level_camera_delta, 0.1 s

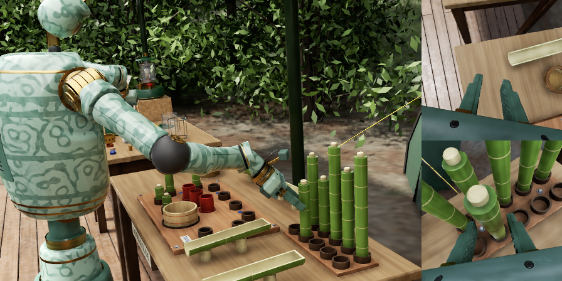R 209 535 1391, 72 69 -3, -5 1 -100, 45. L -369 372 2091, 5 88 48, 100 0 -9, 28. Base. Camera 660, -2 23 97, 100 8 0

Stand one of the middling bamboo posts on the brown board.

R517508499500500500500 L500500500
